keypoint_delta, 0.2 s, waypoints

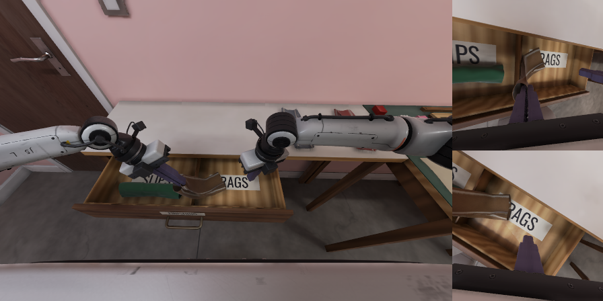R 89 484 258, -11 99 10, 92 6 38, 0. L -153 464 230, 47 88 -1, 87 -46 19, 3. Base. Head 0 52. Camera 1276, 0 79 61, 100 0 0

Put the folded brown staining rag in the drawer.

R483513499487497505495499510 L500500500504498501496502499
